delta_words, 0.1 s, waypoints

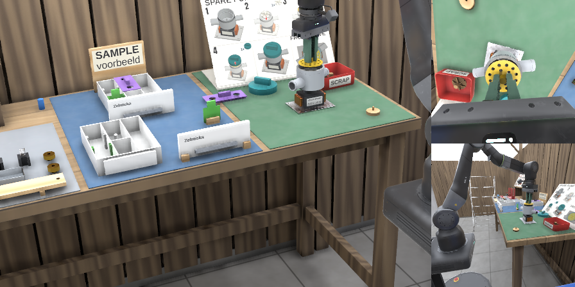R 244 697 1964, 0 100 0, -77 0 -64, 12. Base. Camera 850, -2 44 90, 100 5 0

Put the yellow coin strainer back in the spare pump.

R right 1 down 2 near 1 tipaway 0 close 12 B500500500
